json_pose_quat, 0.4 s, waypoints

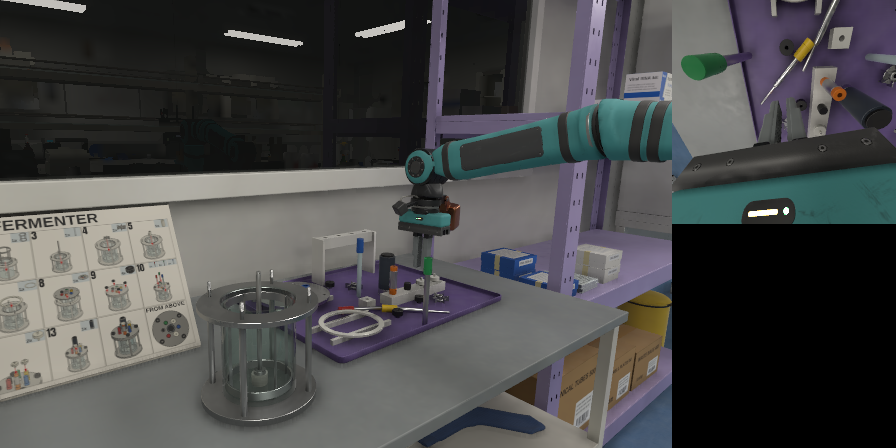R 708 33 925, -1 5 -100, 98 22 0, 9. Base. Camera 18 842 1212, 77 -61 -19, -62 -78 2
{"arm": {"position": [0.708, 0.033, 0.925], "rotation": [0.019, -0.624, -0.781, -0.016], "gripper": 0.009}, "base": [0.000, 0.000, 0.000]}

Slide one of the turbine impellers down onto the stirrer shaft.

{"arm": {"position": [0.724, -0.077, 0.888], "rotation": [0.020, -0.663, -0.748, -0.018], "gripper": 0.015}, "base": [0.000, -0.001, 0.000]}
